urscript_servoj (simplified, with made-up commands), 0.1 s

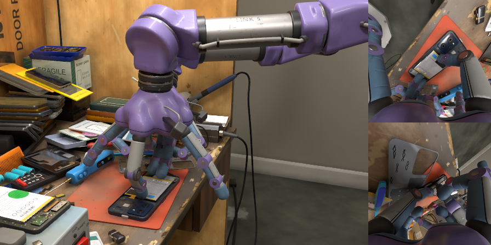R joints 28 -7 63 56 -88 -37, 710 -25 20, 26 59 -77, 38 67 64, 11, tips 0 3 175, 34 0 132, 0 34 132, -34 0 132. L joints 50 -17 35 21 -101 -82, 725 39 26, 4 -3 -100, 60 80 0, 61, tips 0 40 177, 137 0 165, 1 -40 178, -136 0 165. Camera 865 749 405, -26 -90 -34, -96 27 1
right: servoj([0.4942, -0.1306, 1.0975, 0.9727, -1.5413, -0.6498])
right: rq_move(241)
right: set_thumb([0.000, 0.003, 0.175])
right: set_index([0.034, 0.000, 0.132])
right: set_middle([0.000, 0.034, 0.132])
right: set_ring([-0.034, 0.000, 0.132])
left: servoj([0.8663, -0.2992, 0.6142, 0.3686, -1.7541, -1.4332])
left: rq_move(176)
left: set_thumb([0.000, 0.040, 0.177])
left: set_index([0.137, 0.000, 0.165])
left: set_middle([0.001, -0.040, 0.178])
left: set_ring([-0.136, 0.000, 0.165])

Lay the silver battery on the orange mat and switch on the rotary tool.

right: servoj([0.4949, -0.1292, 1.0614, 0.9597, -1.5231, -0.6669])
right: rq_move(194)
right: set_thumb([0.000, -0.032, 0.190])
left: servoj([0.8661, -0.3004, 0.6197, 0.3709, -1.7632, -1.4294])
left: rq_move(196)
left: set_thumb([0.000, 0.014, 0.165])
left: set_index([0.129, 0.000, 0.170])
left: set_middle([0.000, -0.003, 0.158])
left: set_ring([-0.128, 0.000, 0.170])
